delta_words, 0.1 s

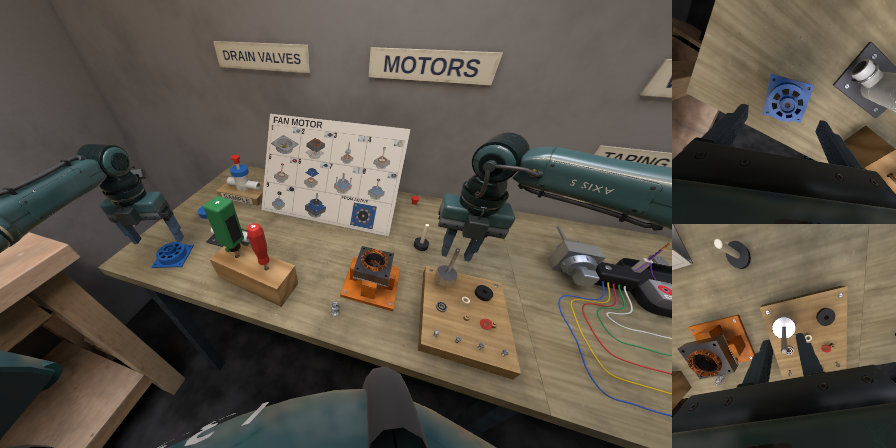R 249 382 350, 1 100 0, 95 -1 -30, 34. L -447 438 450, 1 100 1, 100 -1 6, 95. Base. Head 10 41. Camera 516, 0 66 75, 100 0 0

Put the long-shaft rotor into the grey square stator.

R down 7 B500500500
